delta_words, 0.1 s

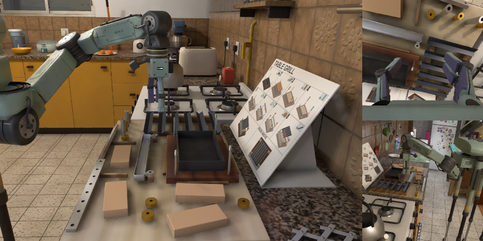R -70 269 904, 0 100 0, -27 0 96, 94. Base. Camera 401, 0 34 94, 100 -1 0

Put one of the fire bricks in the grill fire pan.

R right 17 up 1 near 65 tipaway 0 close 28 B500500500
